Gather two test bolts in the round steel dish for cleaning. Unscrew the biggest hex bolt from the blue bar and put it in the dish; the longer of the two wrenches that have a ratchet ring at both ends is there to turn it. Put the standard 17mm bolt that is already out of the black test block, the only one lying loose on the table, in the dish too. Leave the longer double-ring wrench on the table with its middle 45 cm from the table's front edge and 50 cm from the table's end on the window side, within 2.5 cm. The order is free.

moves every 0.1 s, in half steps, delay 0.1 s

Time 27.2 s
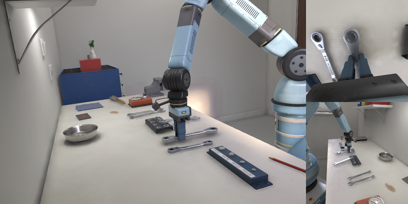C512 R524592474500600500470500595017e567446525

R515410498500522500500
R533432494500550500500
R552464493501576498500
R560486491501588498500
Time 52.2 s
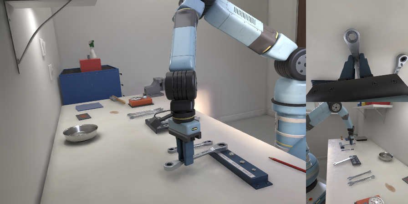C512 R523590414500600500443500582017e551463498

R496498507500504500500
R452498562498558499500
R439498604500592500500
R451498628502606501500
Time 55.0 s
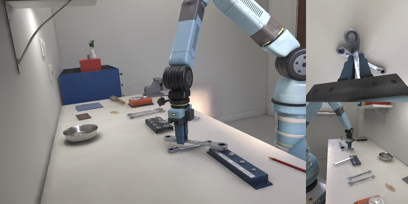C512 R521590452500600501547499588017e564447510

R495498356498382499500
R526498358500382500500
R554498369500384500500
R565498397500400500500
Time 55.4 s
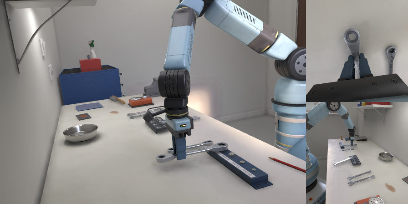C512 R519590422500600501466500594017e552461502

R560498431500424500500
R538496465500456500500
R516496488500482500500
R502496499500494500500
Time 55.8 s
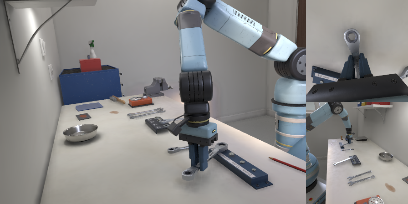C512 R530590406500600501423500563017e549467495

hold
R495498505500502500500
R471498530500528500500
R449498559502558501500
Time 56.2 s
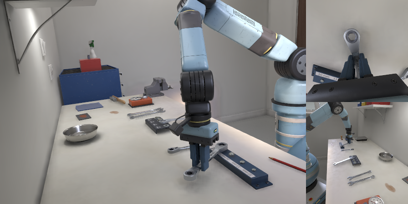C512 R530590406500600500423500563017e549467495

R437496595501586502500
R446496622501602502500
R468498641502610501500
R498496645502612501500
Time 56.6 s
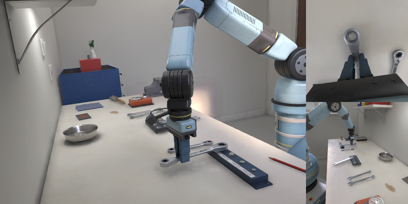C512 R518590425500600500472500596017e553460504

R528496642502612501500
R557496633502612501500
R584496618502612499500
R608494597504612499500
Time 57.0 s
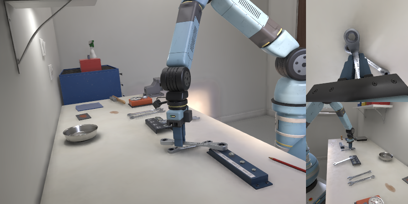C512 R523590454500600499554501584017e565445512

R626496571502612499500
R633494544502608501500
R628494516502600499500
R620496493501592498500e564466422
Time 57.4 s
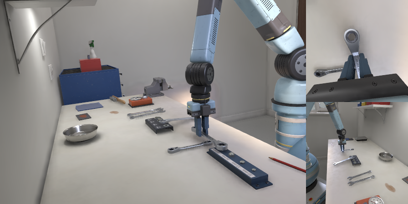C512 R548590470499600500599501516017e583430503

R604496476501582498500e556476424
R590496464500574500500e550484429
R546496477500538500500e524494465
R483494508501482498500e484504521
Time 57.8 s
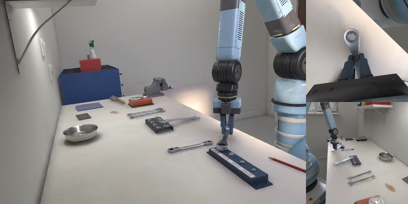C512 R570590467499600501589501454017e596424486

R430496529499438498500e454514564
R403498528498420499500
R394498515498414499500
R381498495498404499500
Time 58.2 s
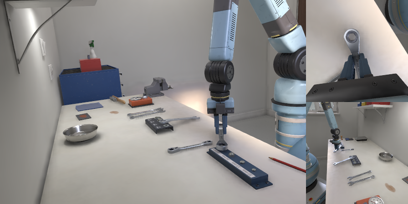C512 R560590470501600501599500484017e590427496

R370496469499392502500
R370496442499386502500
R384496417499384502500
R404496394498382501500
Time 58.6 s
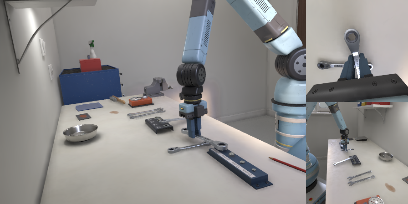C512 R533590465501600501583499556017e574438510

R428496375498382501500
R456498362500382500500
R487498354500380500500
R519498354500380500500
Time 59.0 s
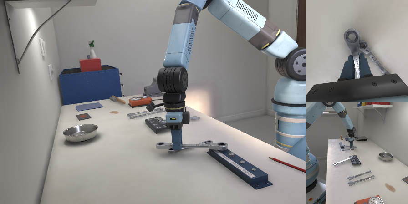C512 R517589440501600500513499599017e557454510

R547498364498382499500
R563496390498396499500
R562496423498418499500
R523498475500470500500
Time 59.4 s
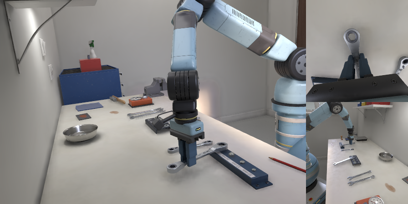C512 R525590412501600500438500578017e549466499

R475498531500528500500
R444496578499572502500
R442496615501598502500
R459498638502610501500
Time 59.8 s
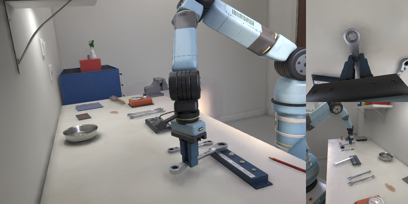C512 R522589416501600499447501585017e550465501

R488496646502612501500
R519496644502612501500
R548496637502612501500
R577496622502612499500
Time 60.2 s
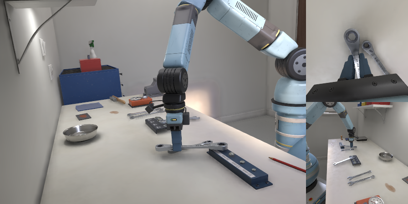C512 R518590445500600499529501596017e560451511

R601492604504612499500
R621494580502612499500e587426455
R635494553502612499500
R630494525502602499500
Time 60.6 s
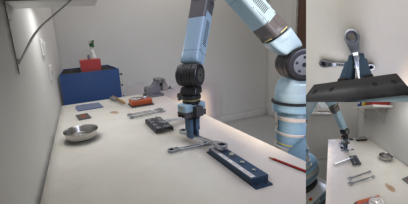C512 R538590468500600500591500541017e577435508

R618496501501590498500
R607496481501582498500
R596498468500576500500
R576496462500564500500
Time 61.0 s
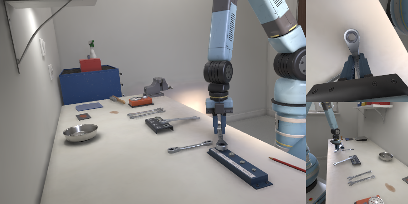C512 R564589469500600501596500472017e592426493

R542496476499536498500
R513496491499510498500
hold
hold
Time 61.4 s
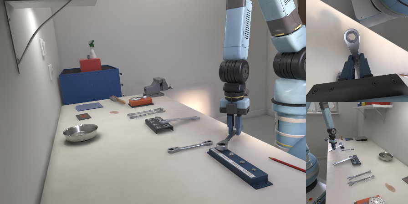C512 R574589465500600500583500444017e598424485

R469496516500470500500
R435496532500440500500
R412498534498424499500
R401496521499418502500
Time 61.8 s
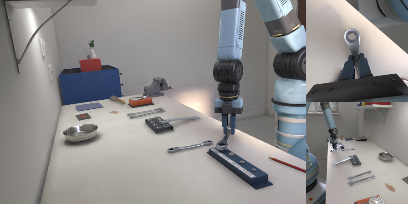C512 R567589468501600501593499462017e594425491

R388496507499410502500
R376496485500398500500
R367496456500386500500
R375496427499382502500
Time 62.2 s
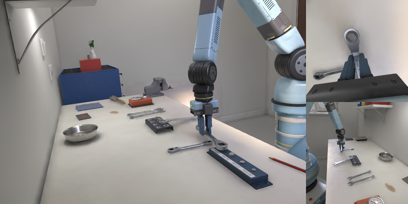C512 R544589470501600500596499527017e580432507

R393498405498384501500
R417498385498384499500
R442498369498382499500e430576475
R472496356499380502500e439570457
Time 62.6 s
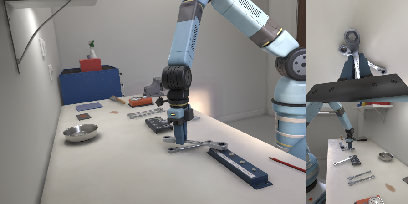C512 R521589451501600500544499590017e562449513

R502496354499380502500
R533498360498382499500
R556498376498388499500
R567498404500404500500
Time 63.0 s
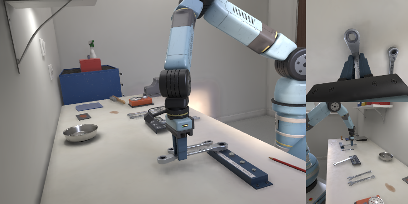C512 R520589421501600500461500592017e551463503

R547498446500440500500
R499496502500498500500
R456498555500552500500
R440498600502588501500
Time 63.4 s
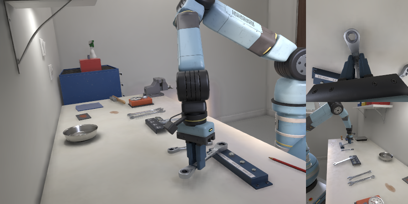C512 R527589409501600500430500571017e548467498

R449498629502606501500
R474494644501612502500
R504496646502612501500
R534496642502612501500
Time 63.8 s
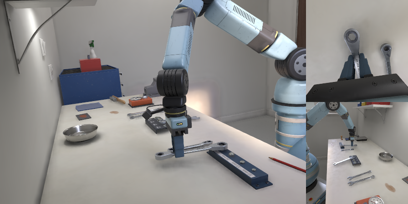C512 R517589434501600499497501600017e555457509

R564498631502612499500
R590494613504612499500
R612492592504612499500
R629494566502612499500
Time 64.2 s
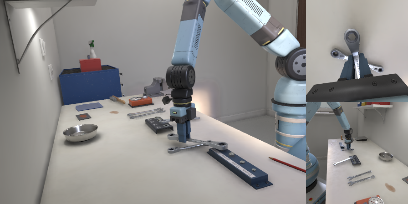C512 R529590461500600499573500568017e570441513

R635496538501608498500
R625496511501596498500
R615494489502588499500
R600496473501580498500
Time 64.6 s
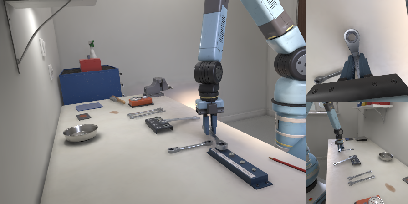C512 R555589471500600500600500495017e587428500

R587496463500572500500
R541496480500532500500
R477496510501476498500
R426498530499434498500
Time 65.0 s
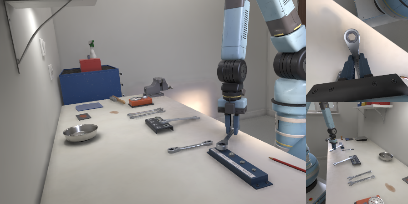C512 R572589466499600501586501449017e597424486

R404498526498420499500
R393496513500414500500
R379496495500402500500
R368498469498390501500
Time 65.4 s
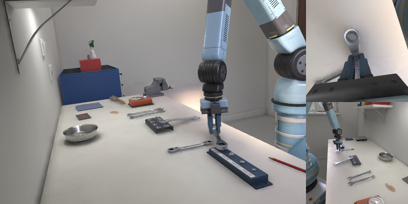C512 R553589471501600501600499500017e586429502

R370498438498382501500e417568548
R385496413499382502500
R405496390500382500500
R430498374498382499500
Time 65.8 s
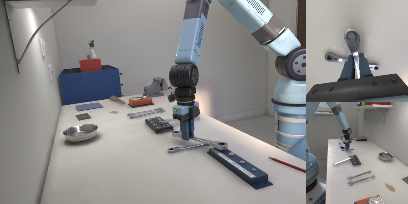C512 R527589459501600501568499573017e568442513

R459498361498382499500
R489496356498382501500
R520496354498380501500
R551496365499382502500
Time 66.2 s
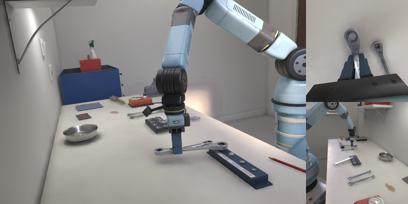C512 R517589431501600500490500599017e553459508

R562498392500398500500
R564496424500418500500
R542496459498450499500
R518496486
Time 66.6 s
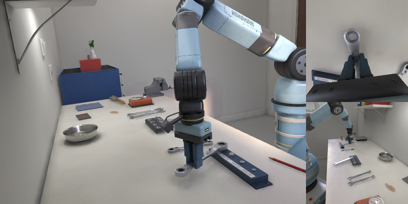C512 R528589408500600500427500568017e548467497

hold
hold
R474498526502524501500
R450498557502556501500
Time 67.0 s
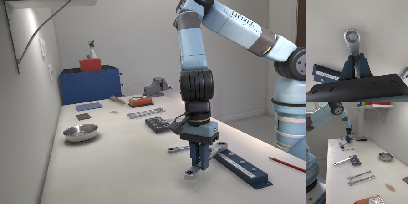C512 R530589406501600500422501562017e548468497

R436498591502584501500
R445498622502602501500
R464496642502612501500
R494496645502612501500
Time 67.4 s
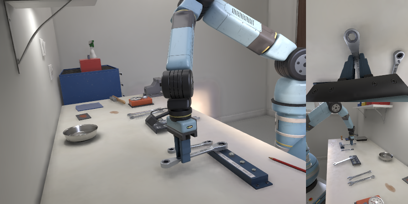C512 R519589424501600500470501595017e551462505

R524494641504610501500
R555496635502612501500
R582494619502612501500
R605496601502612499500
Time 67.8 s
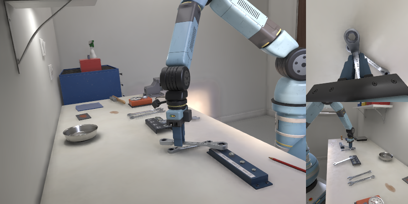C512 R522589454500600499552501585017e564447514

R625494575502612499500
R635494546502610499500
R628494518502600499500
R615496496501588498500
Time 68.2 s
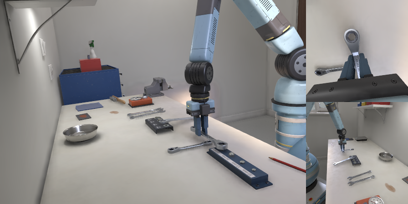C512 R547589470499600500598501517017e582431506

R605496479501582498500
R592496467501574498500
R557496472500548500500
R496496501501494498500
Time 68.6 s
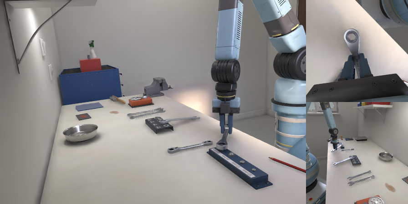C512 R569589467500600501590500456017e595424490

R439496525499446498500
R407498529498422499500
R396498518498416501500
R384498500498406501500
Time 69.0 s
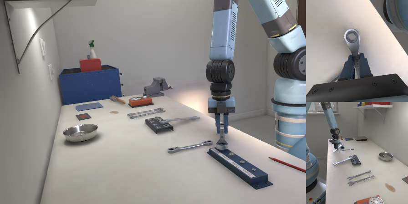C512 R561589470501600500598499480017e590427498

R371496478500394500500
R369496448499386502500
R379498420498382501500
R397498396498382501500e417578509
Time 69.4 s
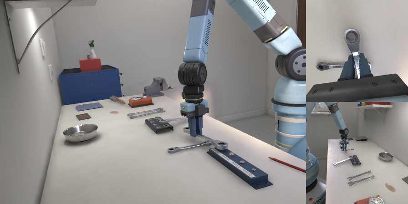C512 R535589466501600500585499552017e574438513

R423496378499382502500e423578486
R449496364499382502500
R481496356498382501500
R512496354498380501500
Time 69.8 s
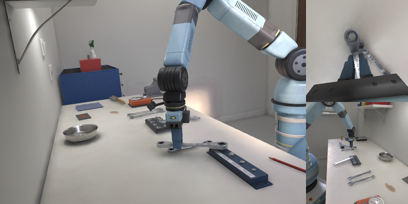C512 R518589441501600500518499598017e557455512

R541498362500382500500
R560498384500392500500
R567498412500410500500
R533498463500458500500
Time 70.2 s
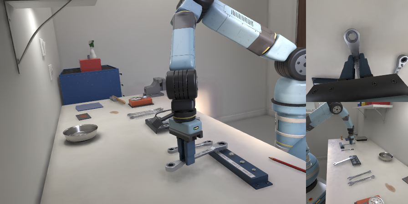C512 R524589413501600500440500580017e548467501

R485498519500516500500
R445496572498568499500
R439496610500596500500
R454498635502608501500
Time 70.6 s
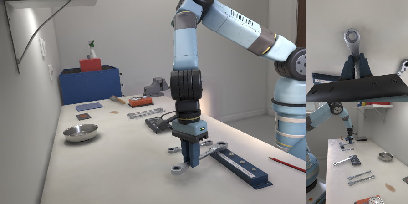C512 R523589414501600499444501583017e549466502

R484496645504612501500
R513494644504612501500
R544494638502612501500
R572496627502612499500
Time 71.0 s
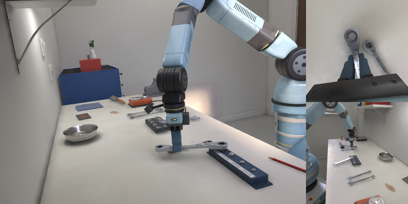C512 R518589444500600499525501597017e558453513

R597494609502612499500
R616494583502612499500
R631494558502612499500
R631496529501604498500
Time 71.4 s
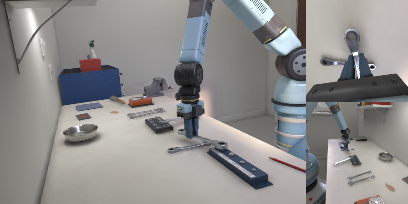C512 R537589467500600499589501545017e576436511

R621496504501594498500
R607496485501584498500
R595496472501576498500
R583496462501568498500
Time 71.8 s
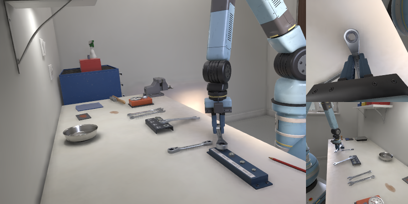C512 R563589470500600500597500474017e591426496

R549496472501542498500
R520496487501516498500
hold
R500498500500498500500
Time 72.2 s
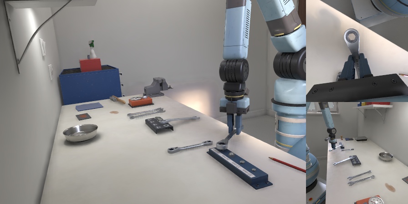C512 R574589465500600500583500444017e598424487

hold
hold
R469498516500470500500
R435496532500440500500
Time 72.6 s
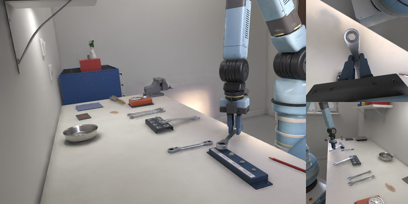C512 R574589465500600500583500444017e598424487

R410496534500424500500
R401496521500418500500
R389496505500410500500
R374498485498398501500
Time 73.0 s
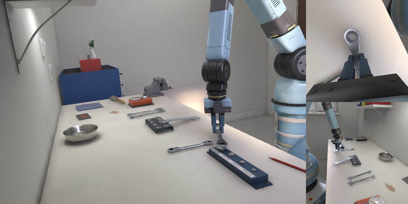C512 R557589471501600500600499491017e587428502

R368498458498388501500
R376496429499384502500
R393496403499382502500
R415496384498382501500
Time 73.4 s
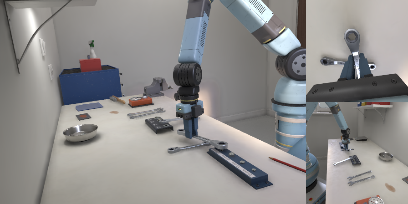C512 R530589463501600500577499564017e570441515

R442498369498382499500
R472496358499382502500
R502496354499380502500
R534494358498380501500
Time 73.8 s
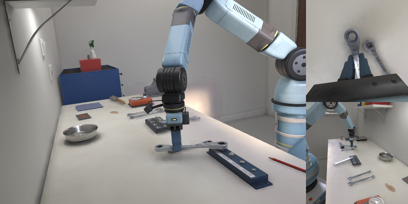C512 R517589436501600500503500600017e554458512

R556498374500388500500
R565498406500406500500
R558500439501430498500
R534504472503462495500
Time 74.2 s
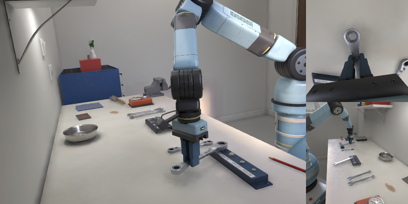C512 R526589410500600500432500573017e547468500

R515508492508484494500
R503512503510496492500
hold
R501504502505496497500
